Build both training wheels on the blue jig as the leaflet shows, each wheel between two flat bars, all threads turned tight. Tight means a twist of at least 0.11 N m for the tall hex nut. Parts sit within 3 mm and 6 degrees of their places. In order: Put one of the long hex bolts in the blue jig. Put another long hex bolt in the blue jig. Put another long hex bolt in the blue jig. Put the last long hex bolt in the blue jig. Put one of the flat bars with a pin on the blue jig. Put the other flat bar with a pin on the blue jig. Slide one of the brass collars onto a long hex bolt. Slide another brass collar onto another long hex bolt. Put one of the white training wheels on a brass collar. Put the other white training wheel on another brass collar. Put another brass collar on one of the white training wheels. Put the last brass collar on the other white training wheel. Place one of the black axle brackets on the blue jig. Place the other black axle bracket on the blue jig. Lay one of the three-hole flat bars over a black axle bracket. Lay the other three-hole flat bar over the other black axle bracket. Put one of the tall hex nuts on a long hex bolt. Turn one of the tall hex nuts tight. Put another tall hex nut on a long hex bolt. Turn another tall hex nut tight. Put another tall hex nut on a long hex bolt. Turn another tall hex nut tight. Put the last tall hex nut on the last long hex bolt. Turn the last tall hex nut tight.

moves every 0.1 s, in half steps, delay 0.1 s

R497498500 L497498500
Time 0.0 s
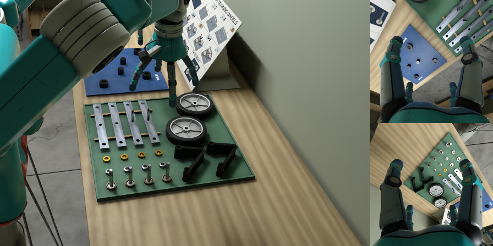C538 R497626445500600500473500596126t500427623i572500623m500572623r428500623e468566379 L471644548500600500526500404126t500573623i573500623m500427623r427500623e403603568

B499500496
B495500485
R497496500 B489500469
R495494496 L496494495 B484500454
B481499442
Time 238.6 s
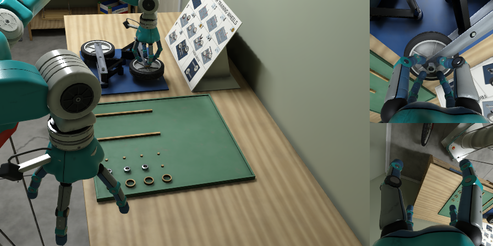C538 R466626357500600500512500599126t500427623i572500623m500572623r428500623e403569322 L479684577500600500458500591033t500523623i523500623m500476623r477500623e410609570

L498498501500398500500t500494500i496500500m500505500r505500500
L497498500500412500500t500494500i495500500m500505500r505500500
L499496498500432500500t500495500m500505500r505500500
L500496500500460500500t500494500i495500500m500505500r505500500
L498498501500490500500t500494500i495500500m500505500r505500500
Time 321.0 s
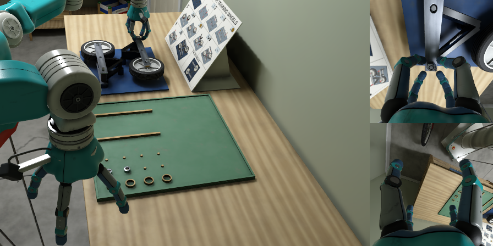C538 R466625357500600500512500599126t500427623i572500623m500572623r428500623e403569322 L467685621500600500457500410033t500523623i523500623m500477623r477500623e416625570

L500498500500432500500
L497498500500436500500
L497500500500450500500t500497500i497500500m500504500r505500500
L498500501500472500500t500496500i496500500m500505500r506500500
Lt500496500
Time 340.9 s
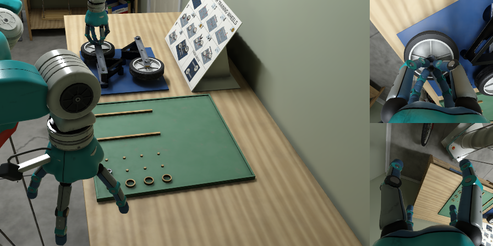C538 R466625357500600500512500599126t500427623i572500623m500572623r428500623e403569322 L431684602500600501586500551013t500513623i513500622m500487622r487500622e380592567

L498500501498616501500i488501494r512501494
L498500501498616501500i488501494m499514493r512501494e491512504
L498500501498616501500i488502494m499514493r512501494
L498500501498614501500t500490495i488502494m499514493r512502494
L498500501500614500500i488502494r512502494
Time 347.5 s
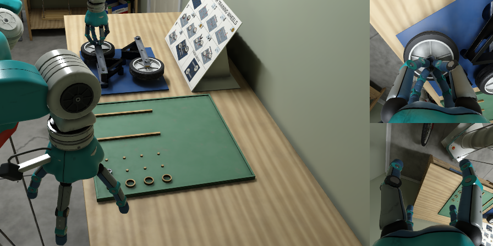C538 R466625357500600500512500599126t500427623i572500623m500572623r428500623e403569322 L431684602500600500587500549013t500513623i513500623m500487623r487500622e380593567

L500498500500616500500
L500498500498616501500t500489494i487499493m500516491r511499494e491512504
L498498501500616500500
L500498500500616500500i487499493r511499495
L500498500500616500500i487499493r511499495e490512503
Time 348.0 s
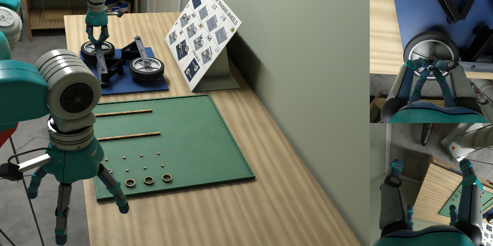C538 R466625357500600500512500599126t500427623i572500623m500572623r428500623e403568322 L431685602500600500585500447013t500513623i513500623m500487623r487500622e378596568

L500498500500616500500i487499493r511499495
L498498501500614500500i487499493r511499494
L498498501498614501500i487498493r511498494
L500498500500616500500i487498493m500517491r511498494e492512503
L500498500500612500500i487498493r511498495
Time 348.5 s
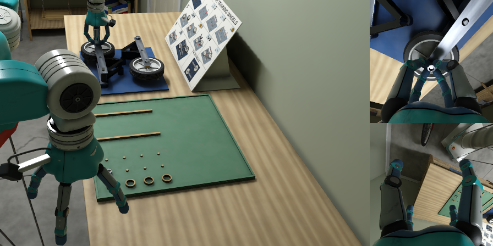C538 R466625357500600500512500599126t500427623i572500623m500572623r428500623e403569322 L431685602500600500495500400013t500513623i513500623m500487623r487500622e376598569

L500498500500598500500i487498493r511498495
L500498500500576500500t500491495i490499495m500513493r508499496
L500498500500542500500t500497499i497499499m500504498r503499499e494508502
L500498500500514500500t500501500i501500500m500499500r499500500
Lt500502500i502500500m500498500r498500500
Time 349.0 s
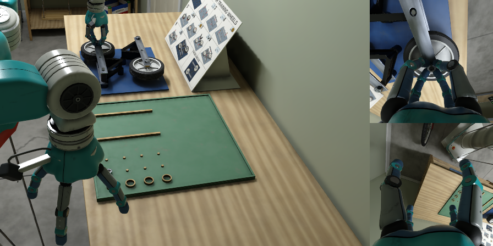C538 R466625357500600500512500599126t500427623i572500623m500572623r428500623e403569322 L431685602500600500428500431013t500514623i514500623m500487623r486500622e374600569

Lt500503500i503500500m500497500r497500500
Lt500504500i504500500m500496500r496500500
Lt500509499i508500500m500492500r491500500
Lt500507499r493500500
hold
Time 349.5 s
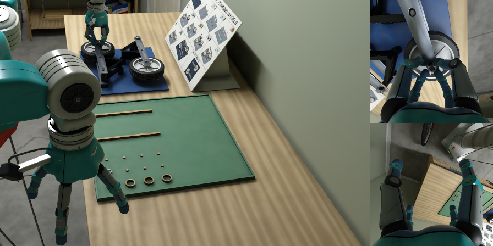C538 R466626357500600500512500599126t500427623i572500623m500572623r428500623e403568322 L431685602500600500427500432023t500519624i518500623m500482623r482500623e374600569

Lt500501500m500497500
hold
hold
L497496500500472500500
L497496500500440500500
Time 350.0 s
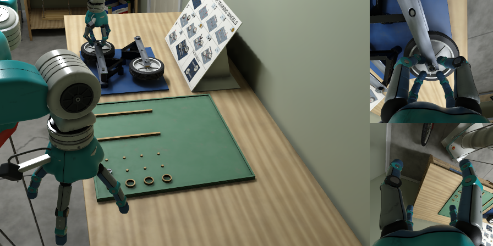C538 R466625357500600500512500599126t500427623i572500623m500572623r428500623e403568322 L431685602500600500428500430033t500524623i523500623m500477623r477500623e374600569

L498496501500414500500
L500496500500396500500e506492498
L500498500502386499500
L497498500502384499500
L497498500500386500500e506492498
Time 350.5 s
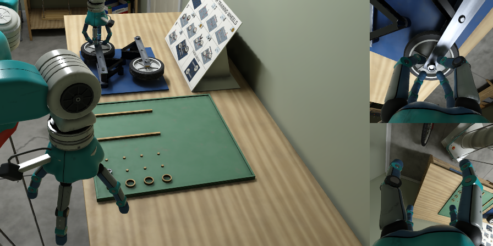C538 R466625357500600500512500599126t500427623i572500623m500572623r428500623e403568322 L431684602500600500509500400033t500524623i523500623m500477623r477500623e376598569

L500498500500384500500
L500498500500384500500
L498498501502386499500
L498498501502384499500e505492496
L500498500500384500500
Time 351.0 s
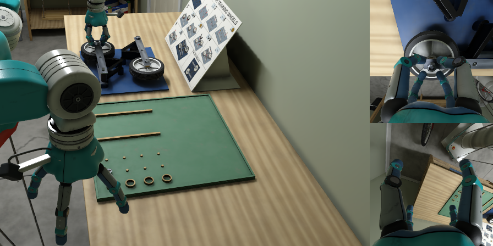C538 R466626357500600500512500599126t500427623i572500623m500572623r428500623e403568322 L431684602500600500591500459033t500524623i523500623m500477623r477500623e378595568

L500498500500384500500
L500498500502384499500
L499496498502386499500e505492496
L497496500500386500500
L498498501500384500500
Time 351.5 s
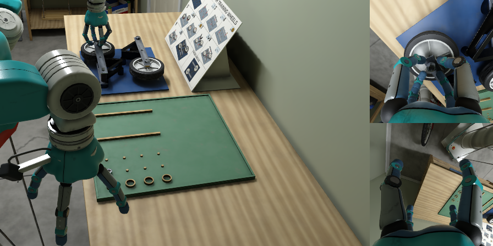C538 R466626357500600500512500599126t500427623i572500623m500572623r428500623e403569322 L431684602500600500580500560033t500524623i523500623m500477623r477500623e380593567

L498498501500384500500
L500498500502386499500e508492497
L500498500502386499500
L500498500500384500500
L497498500500384500500
